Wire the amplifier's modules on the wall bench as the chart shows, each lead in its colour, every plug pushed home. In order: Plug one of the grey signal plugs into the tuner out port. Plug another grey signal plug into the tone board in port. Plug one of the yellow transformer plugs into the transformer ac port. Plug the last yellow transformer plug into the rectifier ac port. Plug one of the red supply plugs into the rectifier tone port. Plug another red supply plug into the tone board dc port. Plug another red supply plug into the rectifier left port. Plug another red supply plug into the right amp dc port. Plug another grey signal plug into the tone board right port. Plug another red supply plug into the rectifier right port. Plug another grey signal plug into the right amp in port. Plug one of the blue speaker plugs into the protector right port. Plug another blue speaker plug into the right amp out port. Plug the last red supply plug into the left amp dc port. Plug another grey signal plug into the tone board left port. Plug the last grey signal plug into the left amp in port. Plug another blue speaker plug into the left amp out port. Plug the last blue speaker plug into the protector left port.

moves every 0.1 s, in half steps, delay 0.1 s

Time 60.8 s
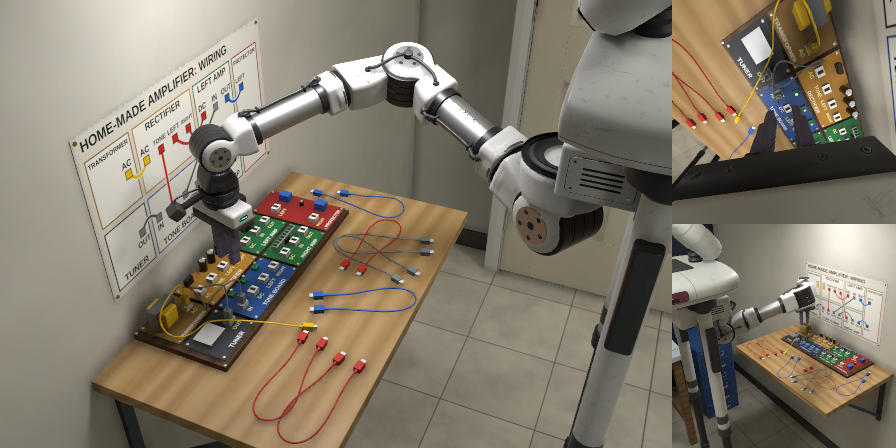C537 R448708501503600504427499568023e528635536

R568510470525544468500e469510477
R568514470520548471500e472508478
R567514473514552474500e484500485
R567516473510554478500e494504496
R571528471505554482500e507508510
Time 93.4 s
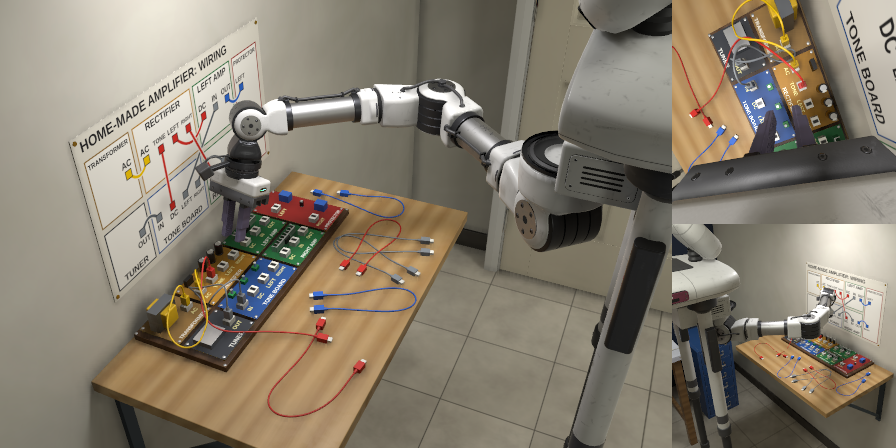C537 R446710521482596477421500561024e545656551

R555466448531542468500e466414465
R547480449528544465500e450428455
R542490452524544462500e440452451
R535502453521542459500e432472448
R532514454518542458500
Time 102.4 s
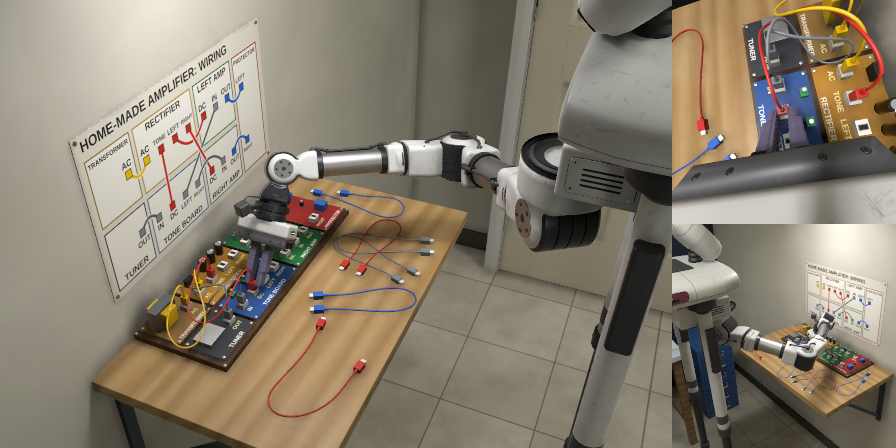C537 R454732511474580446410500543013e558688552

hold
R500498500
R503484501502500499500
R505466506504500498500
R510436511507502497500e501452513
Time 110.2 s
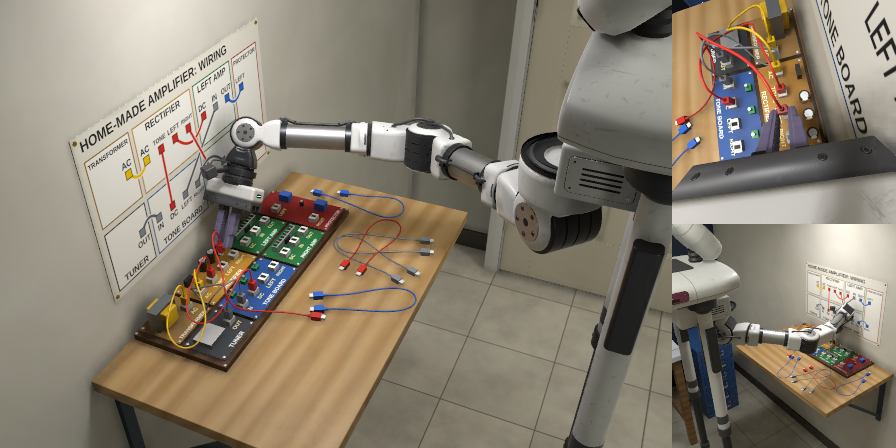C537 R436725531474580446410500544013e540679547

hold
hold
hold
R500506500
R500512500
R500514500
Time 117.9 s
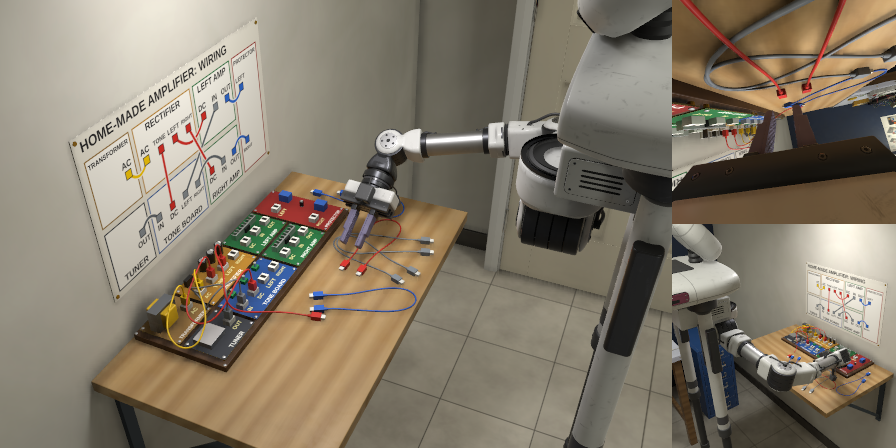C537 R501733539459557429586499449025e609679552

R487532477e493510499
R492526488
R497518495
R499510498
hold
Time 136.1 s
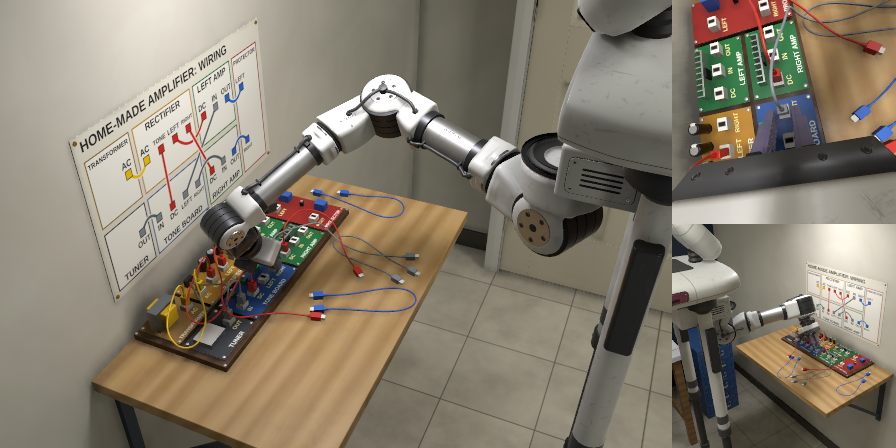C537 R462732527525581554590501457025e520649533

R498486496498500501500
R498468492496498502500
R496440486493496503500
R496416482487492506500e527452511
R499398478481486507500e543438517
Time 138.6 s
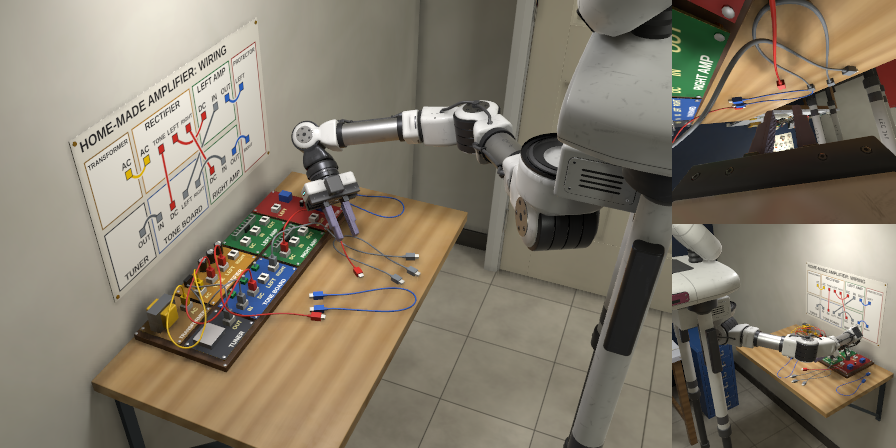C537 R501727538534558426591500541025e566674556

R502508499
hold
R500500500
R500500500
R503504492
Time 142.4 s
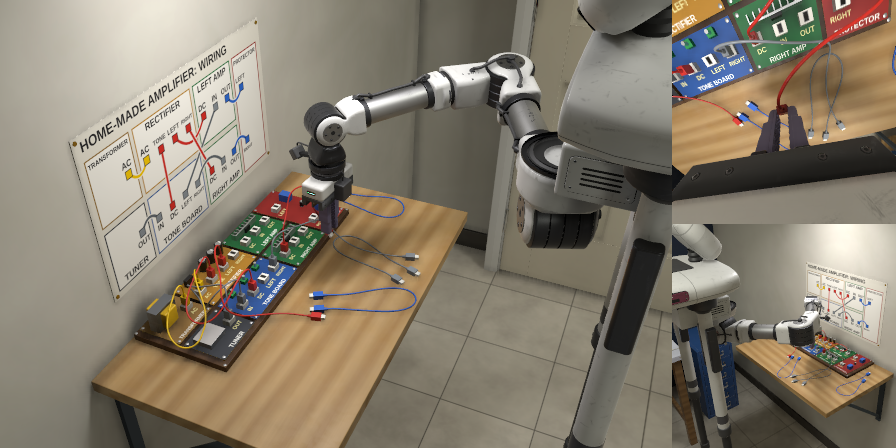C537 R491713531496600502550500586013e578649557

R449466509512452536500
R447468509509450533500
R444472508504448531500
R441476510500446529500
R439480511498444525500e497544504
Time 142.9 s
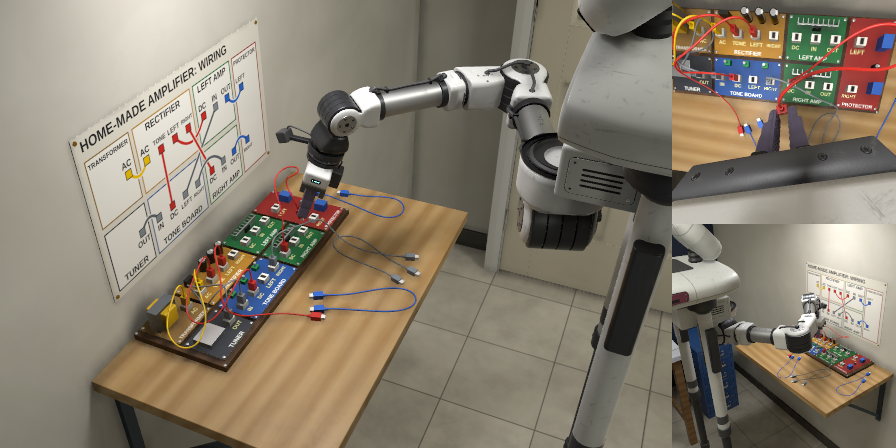C537 R477705533465593502508501600013e584654558

R439484511497442521500e478542501
R437490512496442520500
R434498511495440518500
R434508511495440513500
R436522510495440509500
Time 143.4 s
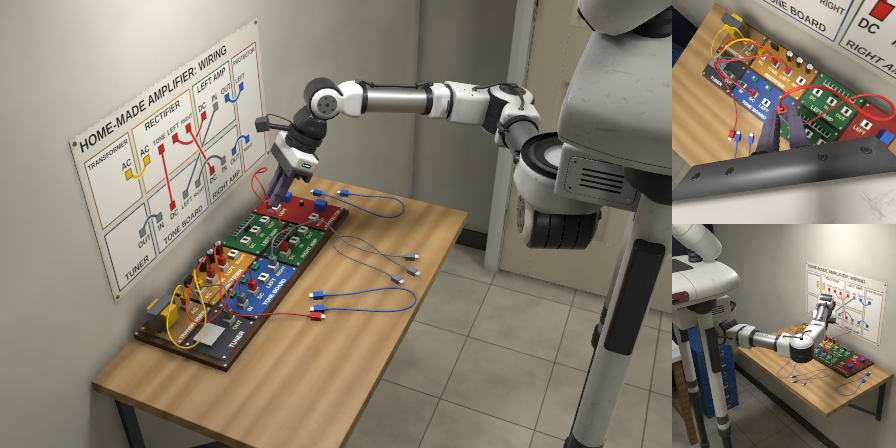C537 R461702536453585477457501590013e577667558

R436536510495440509500e406534482
R436556510496440506500e395528474
R441574510498442505500e391528465
R455584508499456503500
R471580505501472502500
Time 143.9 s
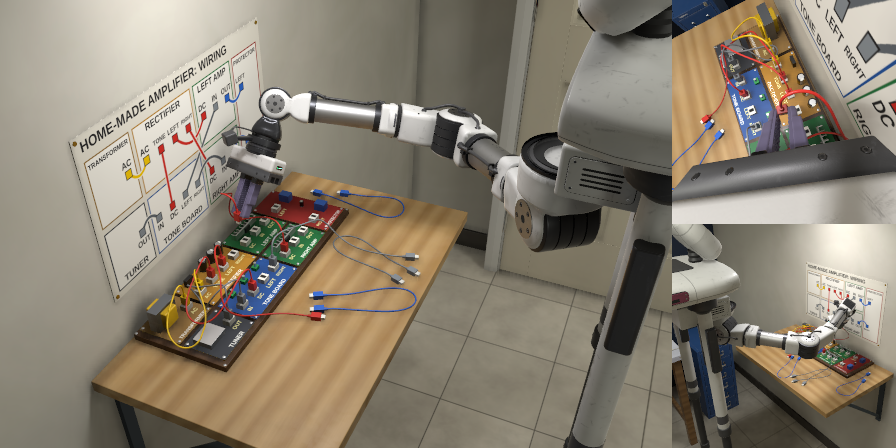C537 R445713539468580450417501555013e552676552

R488560503503486501500
R495538503
R499520503
hold
hold
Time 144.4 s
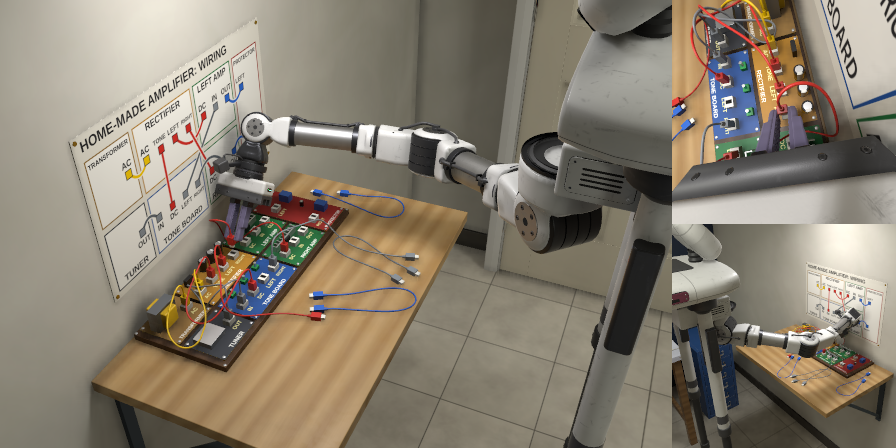C537 R441727540474580446410500544013e543682548

hold
R500506500
R499512498499498498500
R499516498
R500514500
R500514500
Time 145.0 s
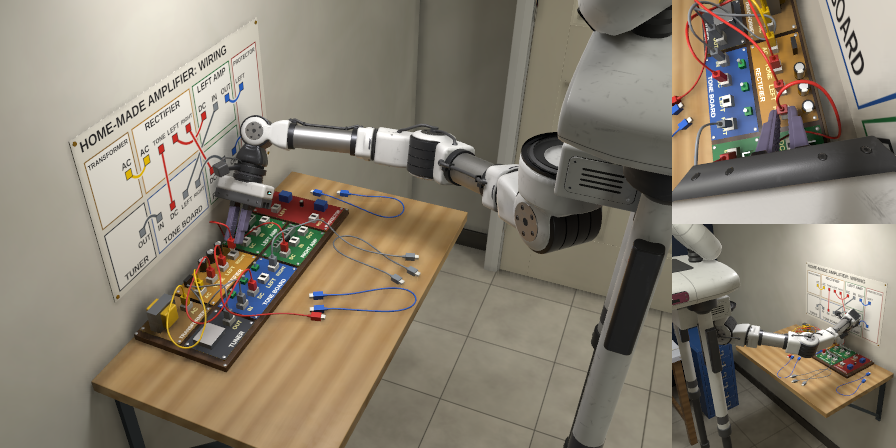C537 R441729540475580446410501543013e542683547

R500514500
R500514500e500500500
R500514500
R500514500
hold
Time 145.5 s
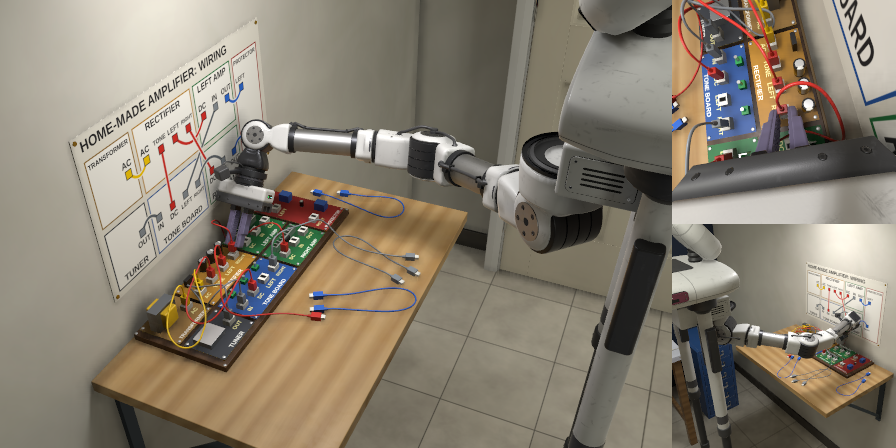C537 R441731540475580446410500543013e542683547

hold
R500516500
R500522500
R500526500
R500526500
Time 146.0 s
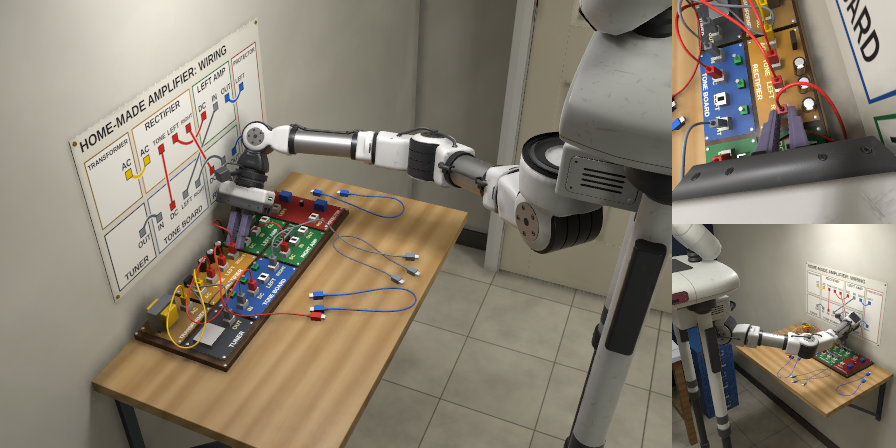C537 R441732540474580445410500543013e542684547

R500522500
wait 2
R500512500
R500504500503500496512
R500502500
hold
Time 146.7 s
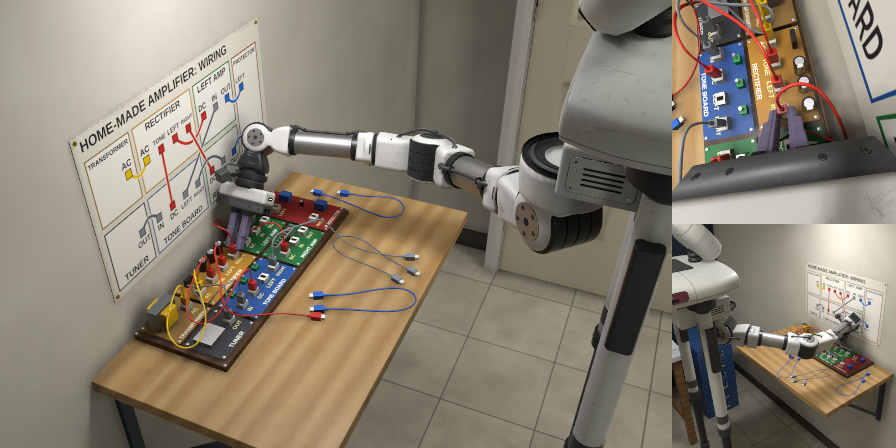C537 R441732540475580445410501543013e542684547

hold
hold
R500498500
R500496500
R503486505502500499500
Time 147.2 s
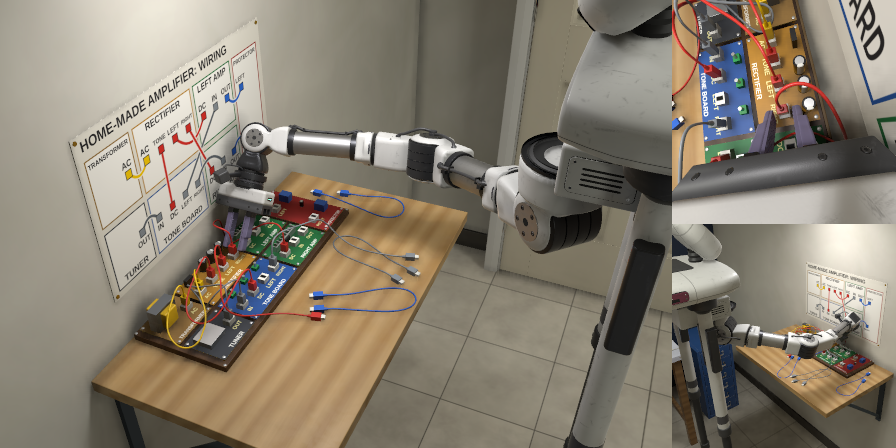C537 R441732540475580446410501543025e542684547

R507468510506502499500
R515438517512504497500e517458518
R525414521516506492500e520436524
R538396524523510487500e532420525
R548392522528516485500e542412524
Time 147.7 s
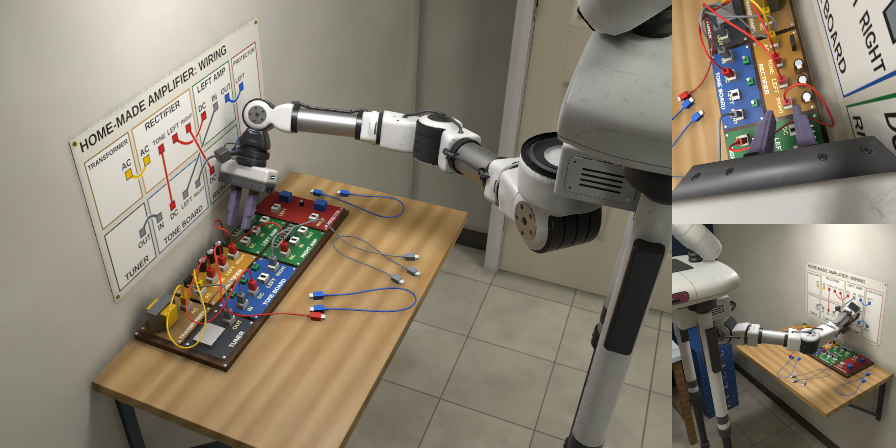C537 R445718543477586455411500546025e545676550

R561398518535526479500
R573412510536534474500
R580434502537538470500e540404506
R584456496536540468500e532410498
R588476494534542464500e525422493
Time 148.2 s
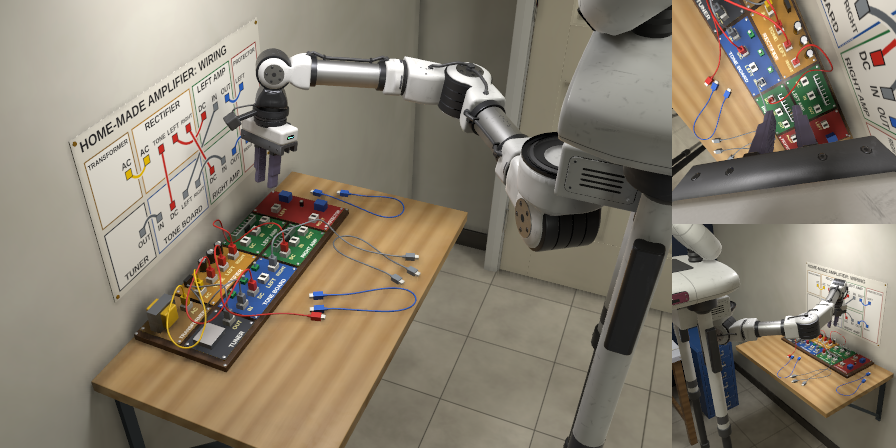C537 R462696546489599489427500568025e557652554

R590492493531542461500e510438489
R592508494527542459500e501452488
R594520494526542457500e495464489
R596532493521542455500e489480492
R597544490517542452500e487496495
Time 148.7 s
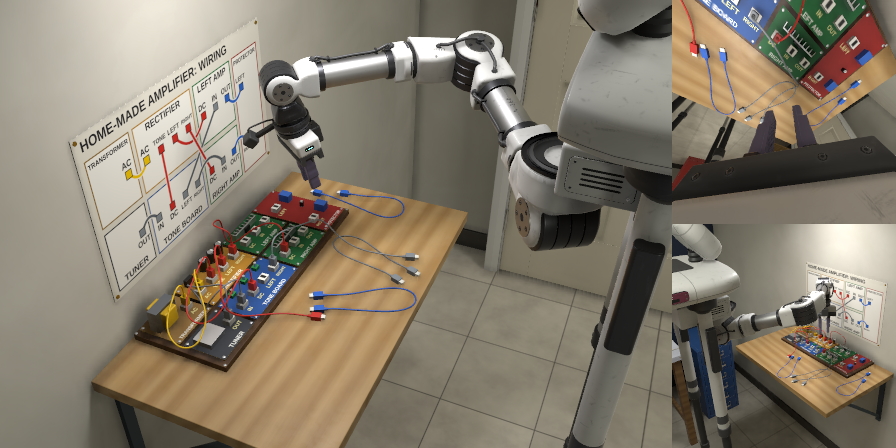C537 R486696544525596513458499591025e560637552

R598558492515542451500e484494494
R598570492511542453500e481496493
R593582492507540453500e479510497
R587588492503536454500e473522499
R576588493501532460500e473540504
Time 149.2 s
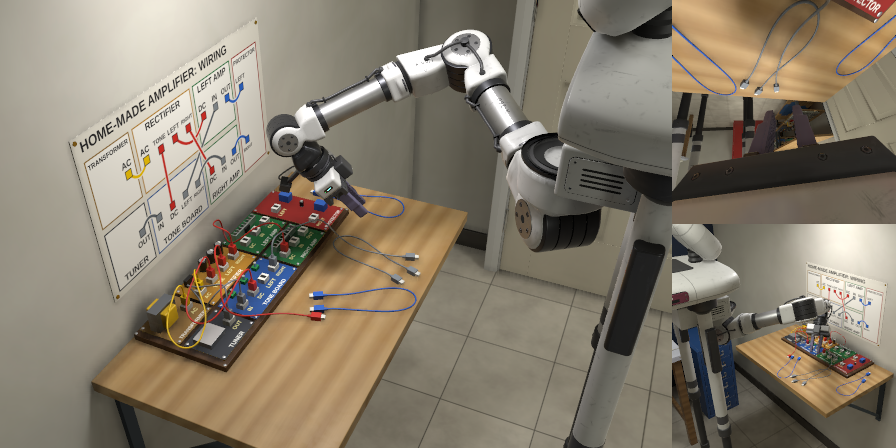C537 R511713542565576505493499600025e557636551

R564584495499526465500
R542564496499518474500
R523540498500510485500
R509518500501504493500
hold
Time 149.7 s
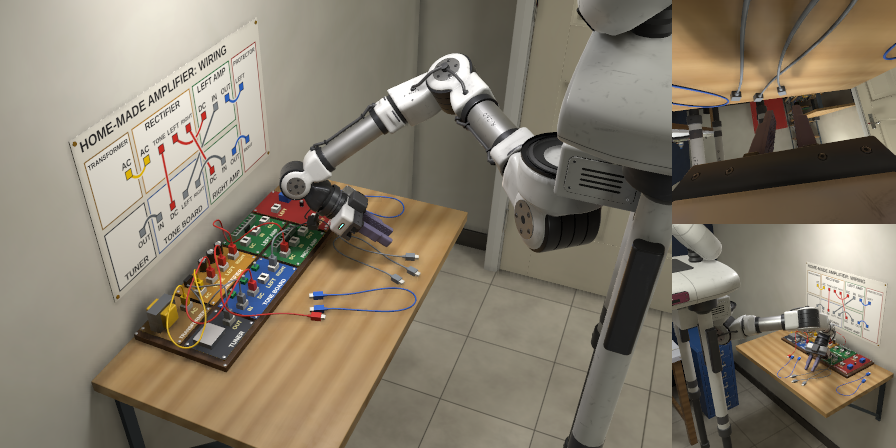C537 R523729541581558492510499599025e552648552

hold
R500500500
R502500499
R510504498
R519508498498500501500
R537518498
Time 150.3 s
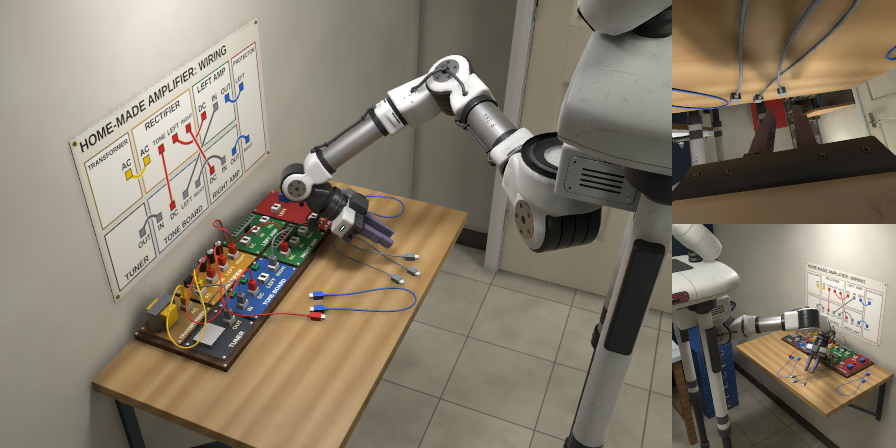C537 R524730541581558492510499599025e552649553

R549528497e531504510
R542534496500502500500e521510508
R527534496e513510505
R514528498
R506518499
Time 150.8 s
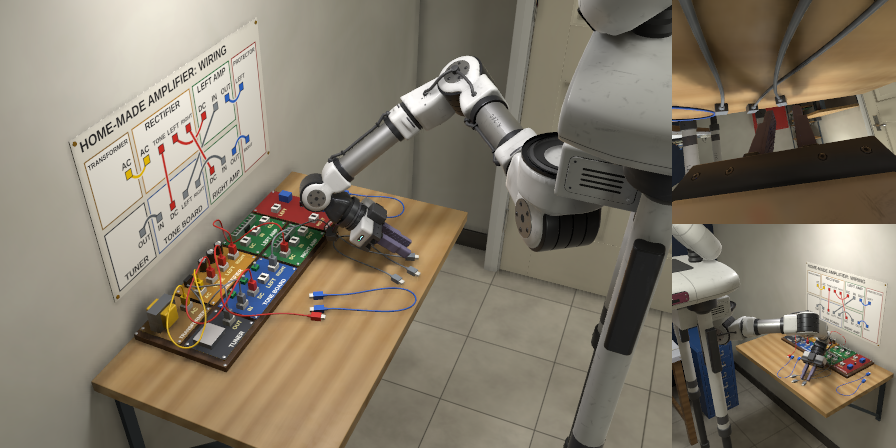C537 R533737540581558491511499599025e558650555

R502508499
R500504500
hold
R500500500500500500475
hold
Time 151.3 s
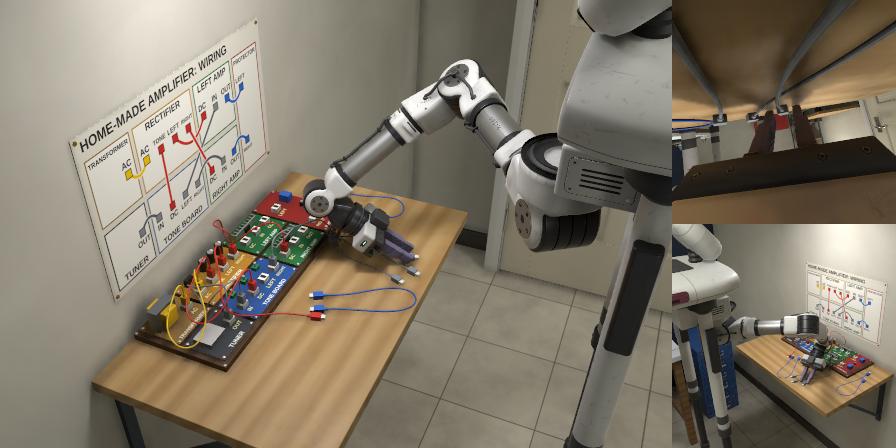C537 R534739540581558491511499599025e558652555

hold
hold
hold
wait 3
R498490501500498504500
R496476502500496509500
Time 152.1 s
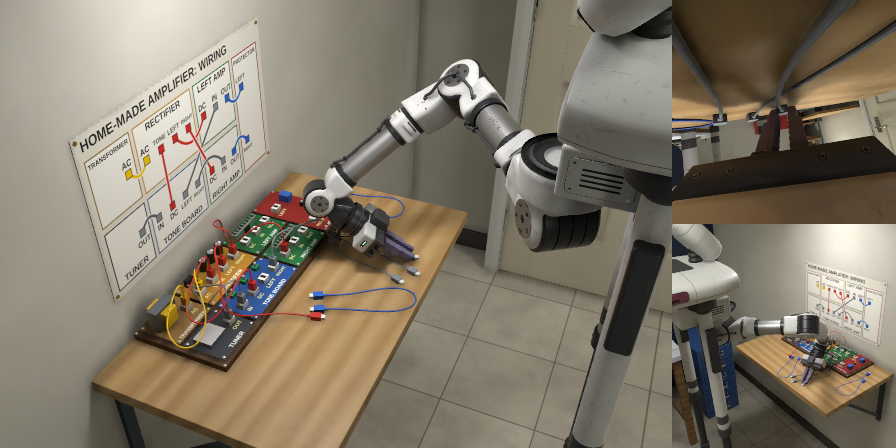C537 R534739540581558491511499599013e558652555

R490458502501490522500
R479446503502482532500
R465444505500474542500
R452452507497470546500e549440492
R442462509493466547500
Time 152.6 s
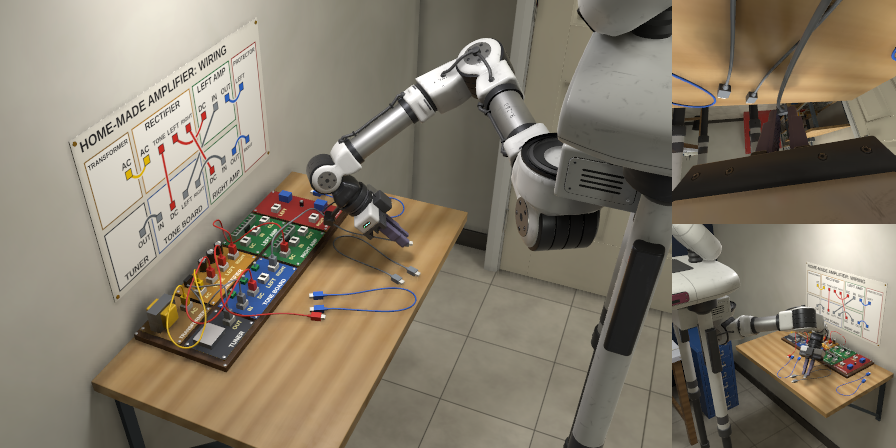C537 R530729541567574501499500600013e567640554

R436468510493464547500e556490502
R434472511491464546500e562522511
R433472512485462544500
R431470512483462543500
R428468512480462542500
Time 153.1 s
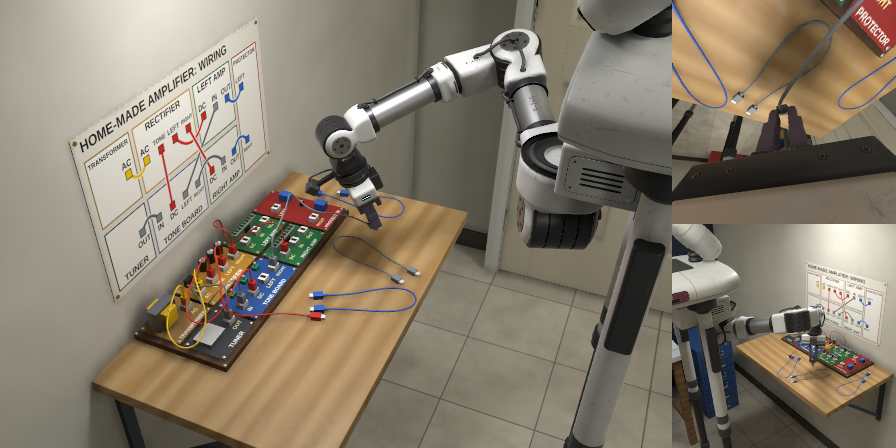C537 R514720544529595510467501594013e581638555

R427464510477462541500
R428462512477462540500e527536505
R426458512473462537500
R424452511470462536500
R424448511467460533500
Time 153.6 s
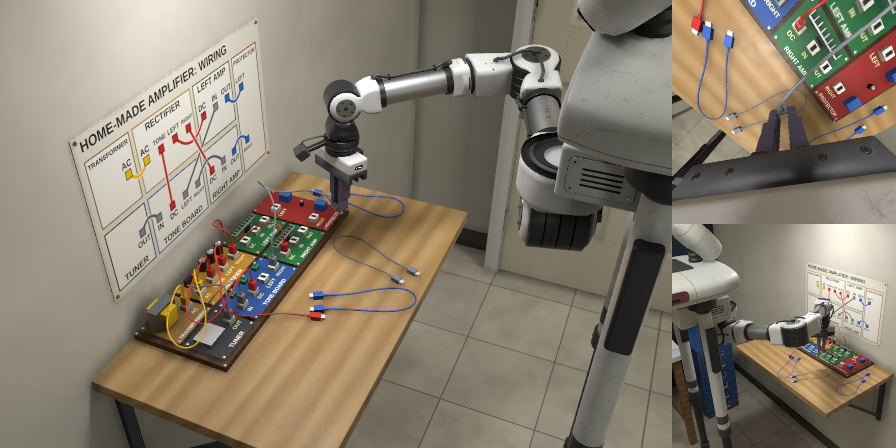C537 R495710547492599493437501577013e589647557

R425452511465460530500
R428478512466462527500e444560508
R436516510467466524500e439564502
R455564508473476517500e454578497
R475596503479484512500e471582494
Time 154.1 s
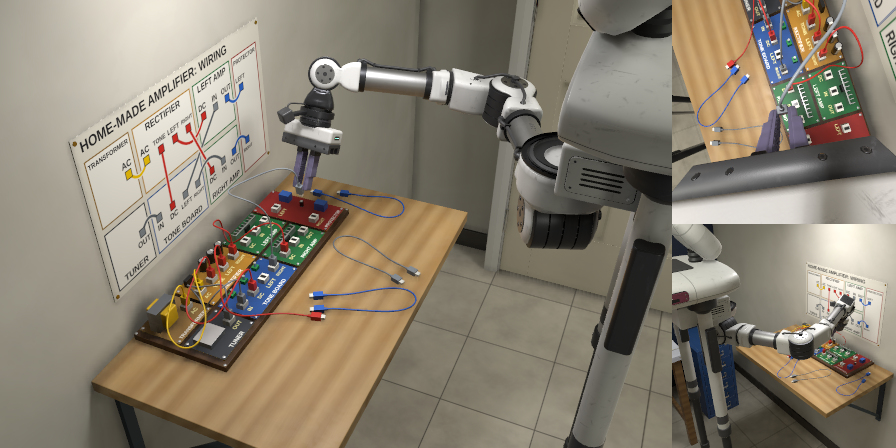C537 R476703550476588458414501551013e578663558

R489600501488492508500e488570493
R496584500494496505500e495550494
R497558499
R500538500498500501500
R500518500
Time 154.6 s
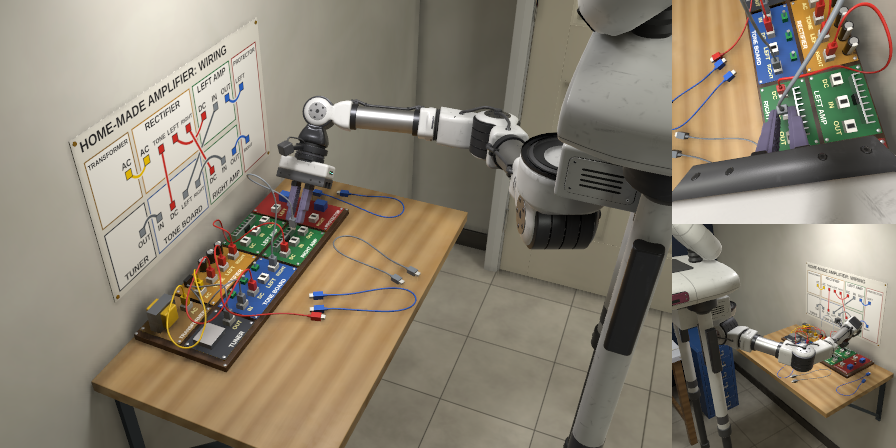C537 R472724550474580446410500544013e574679557

hold
hold
hold
hold
hold
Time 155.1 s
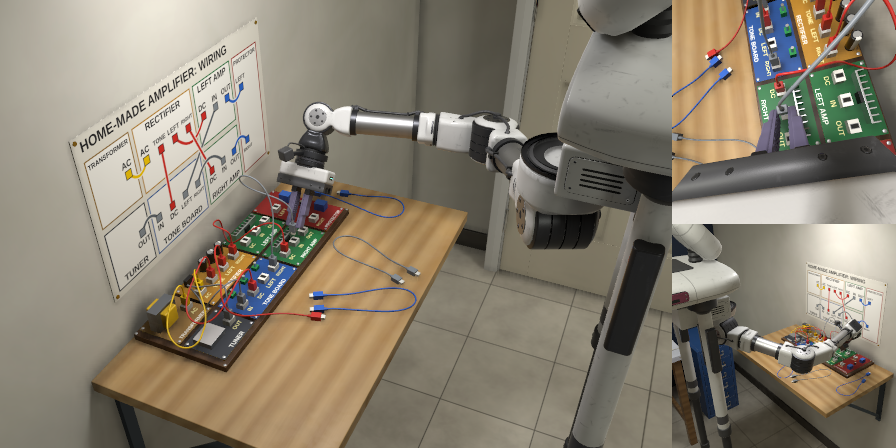C537 R472727550474580446410500544013e574680556

hold
hold
hold
hold
hold
R502508499502498499500
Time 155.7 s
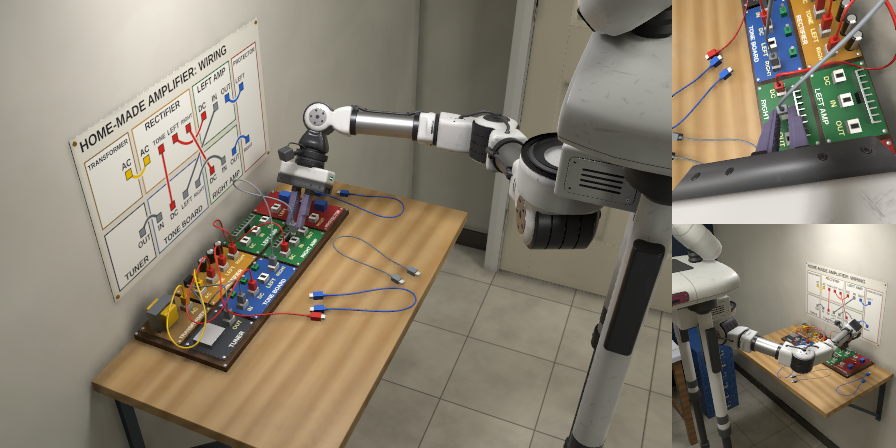C537 R472727550474580446410500544013e574680556

R502514499
R500516500
R500512500
R500512500
R500514500
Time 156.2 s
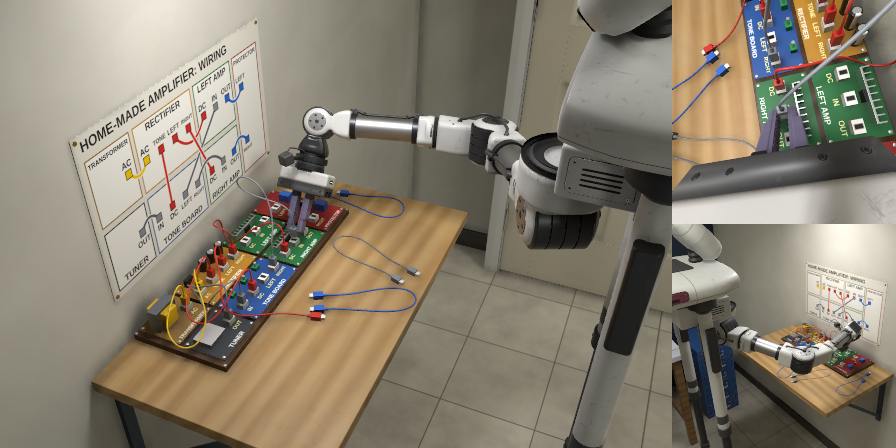C537 R473730550475581446410500543013e574682556

R500514500
R500514500
R500514500
hold
hold
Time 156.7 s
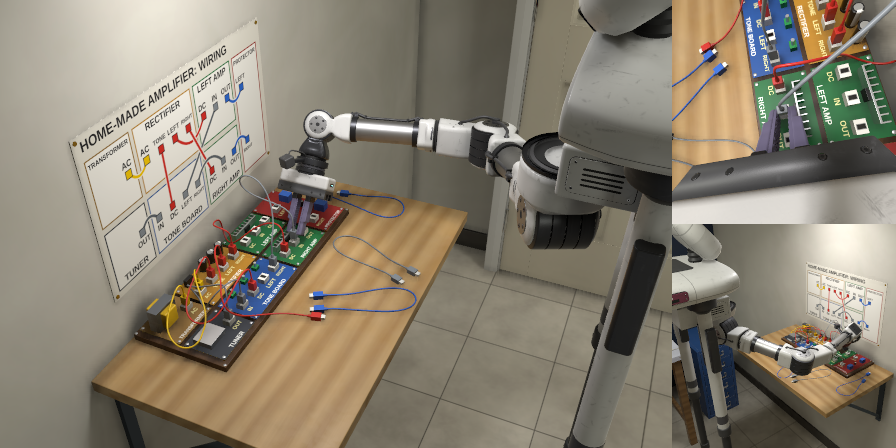C537 R472731550474580446410500543013e574683556

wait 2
R500516500
R500524500
R500528500
R500524500
hold
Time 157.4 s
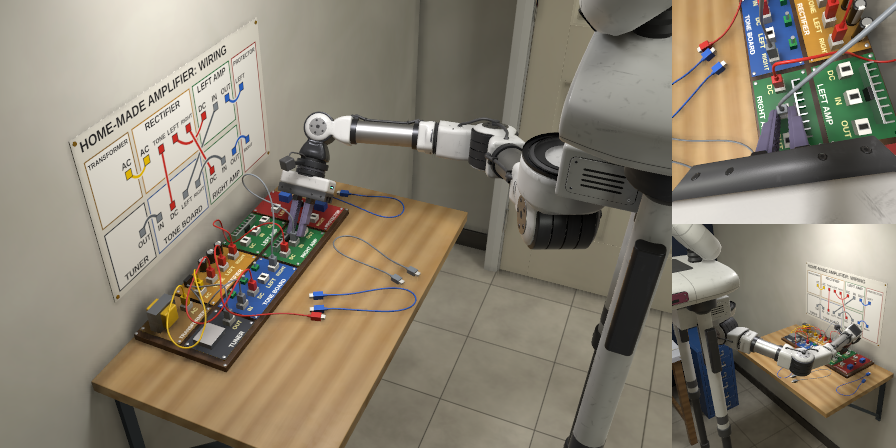C537 R472732550474580445410500543013e573684555

hold
R500514500e499490503
R500504500505500496512
hold
R500502500
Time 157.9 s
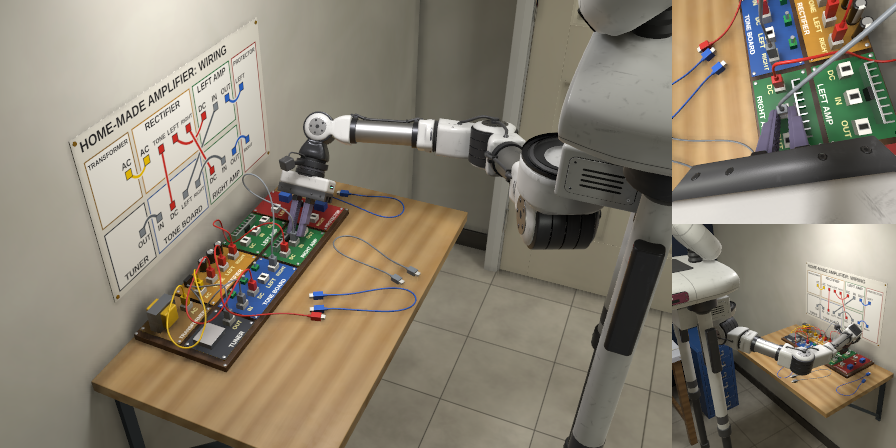C537 R472732550475580446410501543013e573683556

hold
hold
hold
R495500504
R496490506504498500500
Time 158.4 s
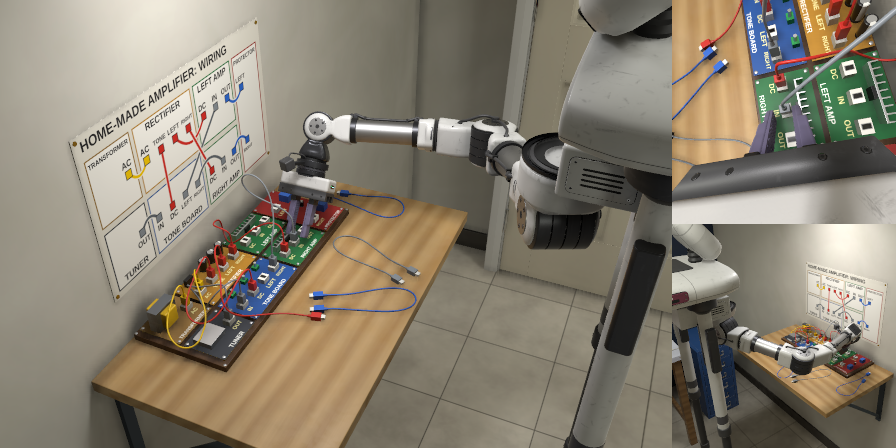C537 R473732550476581446410501543024e574682556

R498472510508496498500
R503438516516492497500
R512412516525484493500e487422510
R515402513535474490500e484404508
R516404510541466489500
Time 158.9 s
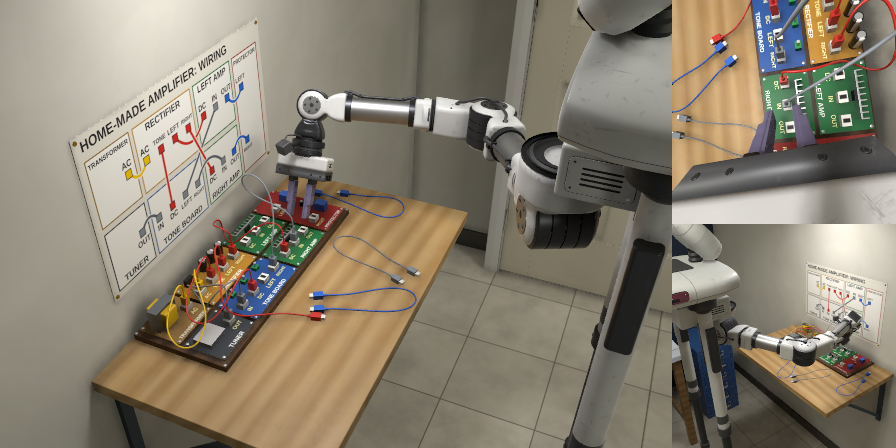C537 R475719553484588456406500534025e572673557

R516420506544462490500
R514436502545460492500e484420494
R514452496545458497500e492428493
R514464491544456499500e506440493
R512476488541454503500e515456495
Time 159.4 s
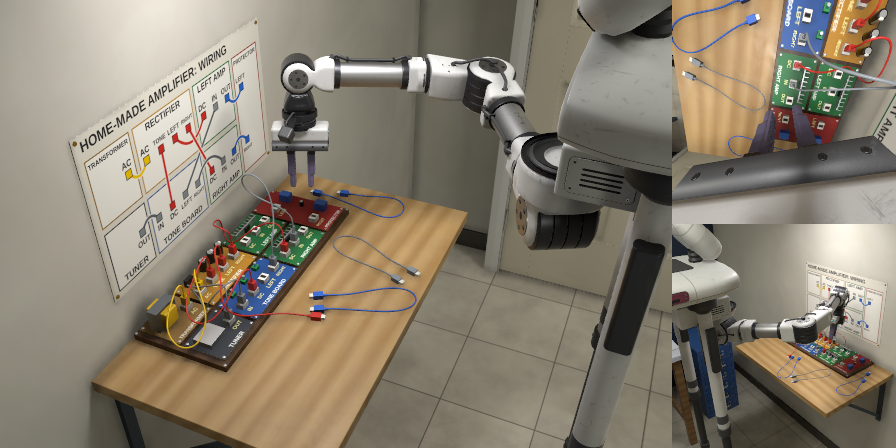C537 R478701553499600492400499499025e568651557

R511484486538454506500e522464496
R511492482538454511500e534470497
R513498481537452514500
R511504477534452515500
R510508475533452518500
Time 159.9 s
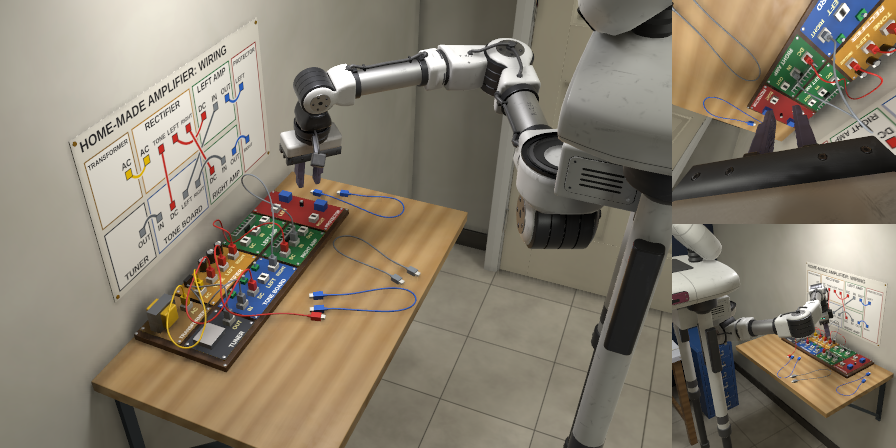C537 R482698549487596525409499458025e575642556

R513512472530452521500
R514516469526450523500
R516520468523448525500e578524497
R517522466521448526500e588532494
R519526460517448527500
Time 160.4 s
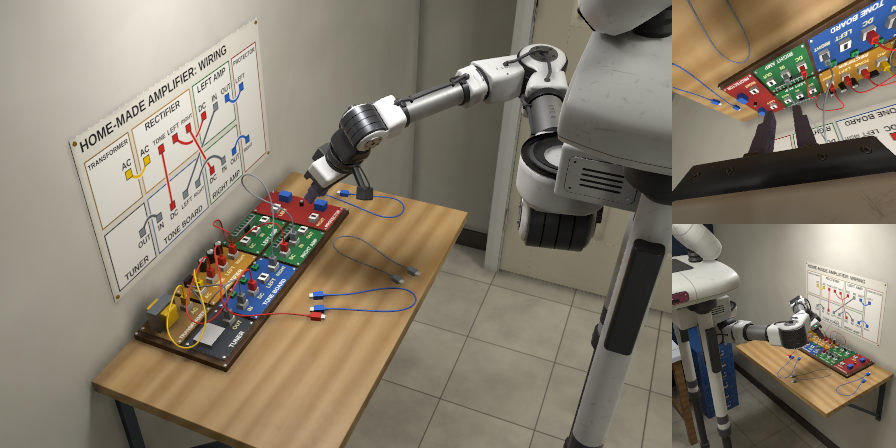C537 R485702541455583534437499422025e591645556

R520530453515446526500
R524536447510446526500
R527544441507444525500
R532554432505446524500
R533564425501448522500
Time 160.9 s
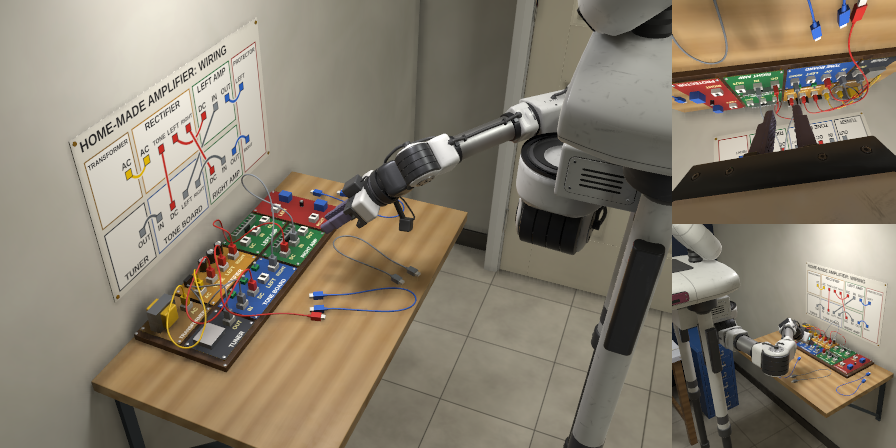C537 R491712528426566513482499402025e616660551

R528572427499460516500
R522574439498474510500
R511560457
R501542478500496500500
R497522493
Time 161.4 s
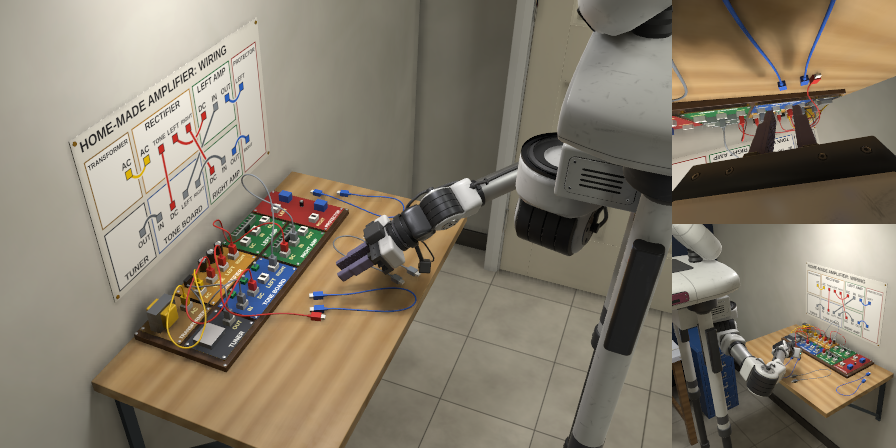C537 R496728512418557493507498400025e628674544

Re499512498
hold
hold
R491504500
R478508499500502500500
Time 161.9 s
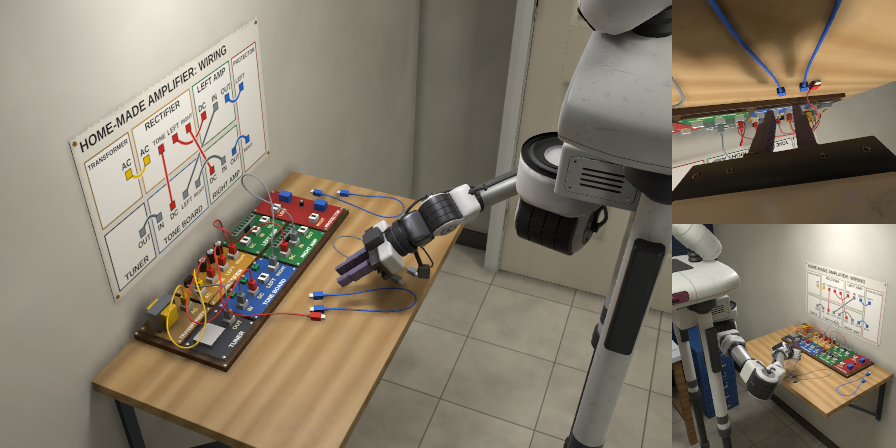C537 R496730512418558493508499400025e627678544

R462518498500504500500
R453528498502504499500
R459534497
R473534499
R487526500500502500500
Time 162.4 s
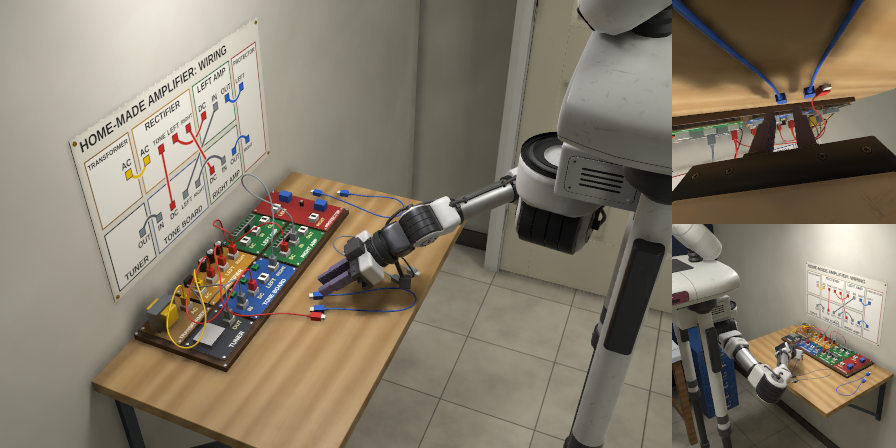C537 R486736511419558495506499400025e618688546

R495518498
hold
R500504500
hold
R500500500500500500475
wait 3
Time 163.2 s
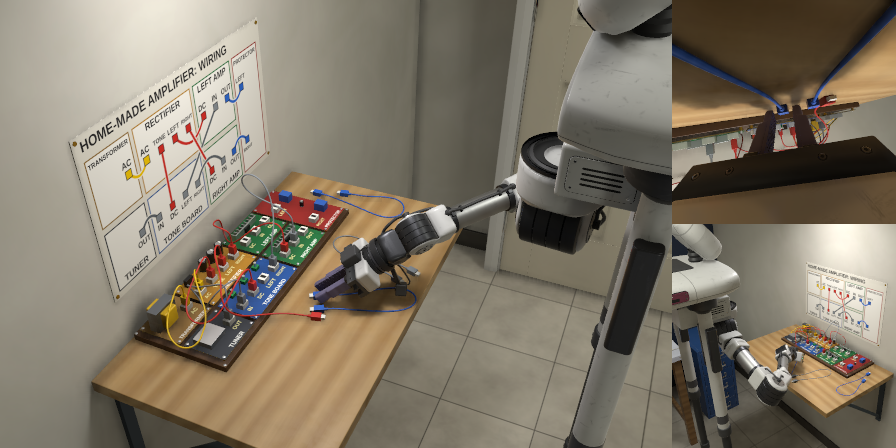C537 R485740511419558496505499400025e616692546

hold
hold
hold
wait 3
R500486500501502497500e497496504
R501470502499504494500e489484510
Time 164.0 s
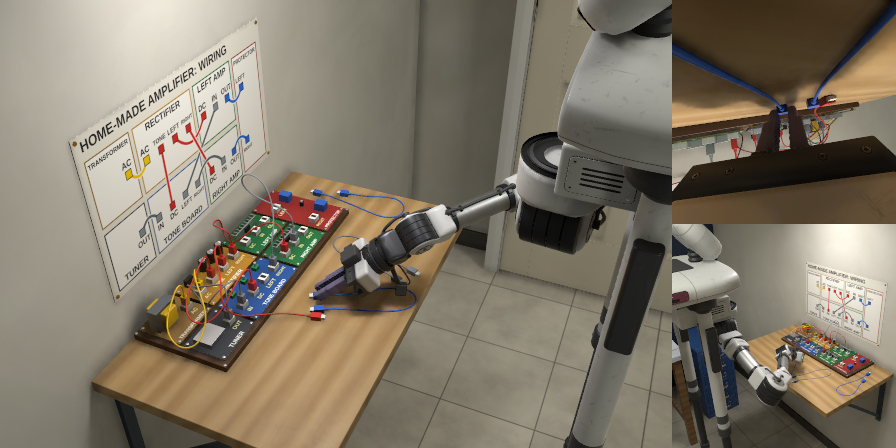C537 R485740511419558496505499400013e616692546

R500442504500510487500
R498420510500516480500
R499408521500526471500
R500408529497534466500
R501418535494542463500e413410532
